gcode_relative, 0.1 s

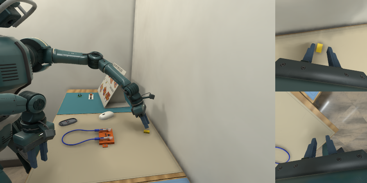R 327 -228 91, 1 1 -100, -31 -95 -1, 28. L 676 175 53, 45 -3 -89, -6 -100 1, 37. Base. Camera 666 -695 508, -6 95 -30, 99 8 7

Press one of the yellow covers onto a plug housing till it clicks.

T2 G91 G1 X-0.1 Y0.7 Z-6.4
